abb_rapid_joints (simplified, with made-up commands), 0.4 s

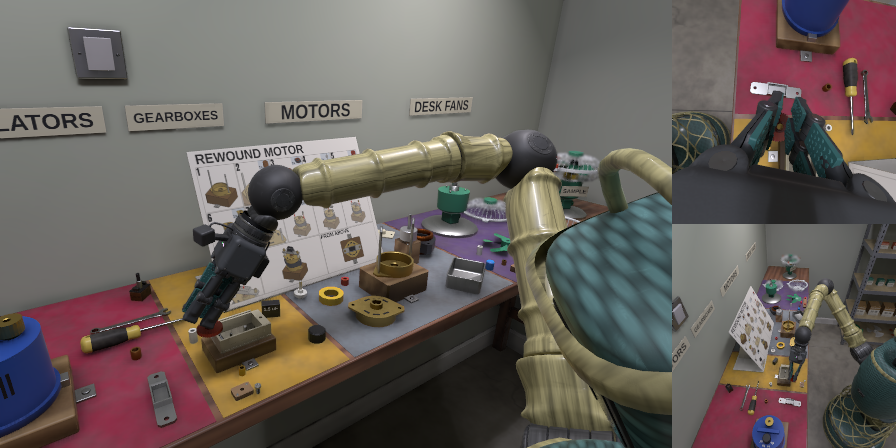R joints 159 46 45 118 -48 -49 1, 637 -122 145, 36 43 -83, 77 -63 1, 14. Torso joints 412. Camera 175 270 518, 45 -82 -35, -87 -49 2
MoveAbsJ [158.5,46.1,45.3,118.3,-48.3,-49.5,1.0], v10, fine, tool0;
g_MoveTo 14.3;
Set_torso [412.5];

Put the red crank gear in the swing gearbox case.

MoveAbsJ [155.2,56.1,46.8,114.8,-45.9,-59.0,-17.8], v300, fine, tool0;
g_MoveTo 9.8;
